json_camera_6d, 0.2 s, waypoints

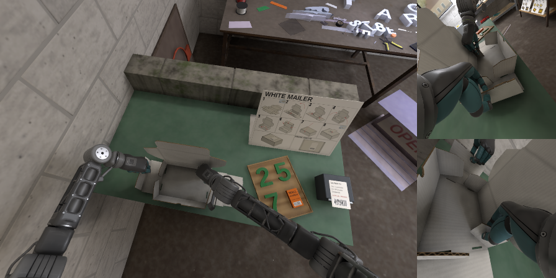R -19 172 835, 3 23 97, -75 -64 17, 0, tips 14 40 123, 17 52 125, 7 45 63, -10 43 55. L -297 151 814, 0 40 92, -100 0 0, 0, tips 17 -33 108, 20 -46 106, 7 -44 68, -10 -40 60. Base. Head -5 66. Camera 1737, 0 -41 -91
{"right": {"position": [-0.019, 0.172, 0.835], "rotation": [-0.664, 0.732, -0.152, -0.747, -0.643, 0.169], "gripper": 0.000, "thumb": [0.014, 0.040, 0.123], "index": [0.017, 0.052, 0.125], "middle": [0.007, 0.045, 0.063], "ring": [-0.010, 0.043, 0.055]}, "left": {"position": [-0.297, 0.151, 0.814], "rotation": [0.003, 0.915, -0.403, -1.000, 0.004, 0.003], "gripper": 0.000, "thumb": [0.017, -0.033, 0.108], "index": [0.020, -0.046, 0.106], "middle": [0.007, -0.044, 0.068], "ring": [-0.010, -0.040, 0.060]}, "base": [0.000, 0.000, 0.000], "head": [-0.088, 1.151]}

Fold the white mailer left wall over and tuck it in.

{"right": {"position": [-0.019, 0.183, 0.846], "rotation": [-0.659, 0.735, -0.164, -0.752, -0.633, 0.184], "gripper": 0.000, "thumb": [0.019, 0.068, 0.110], "index": [0.023, 0.021, 0.109], "middle": [0.007, 0.045, 0.063], "ring": [-0.010, 0.043, 0.055]}, "left": {"position": [-0.286, 0.145, 0.792], "rotation": [0.004, 0.915, -0.404, -1.000, 0.005, 0.001], "gripper": 0.000, "thumb": [0.019, -0.046, 0.098], "index": [0.024, -0.032, 0.094], "middle": [0.007, -0.044, 0.065], "ring": [-0.010, -0.041, 0.058]}, "base": [0.000, 0.000, 0.000], "head": [-0.089, 1.151]}
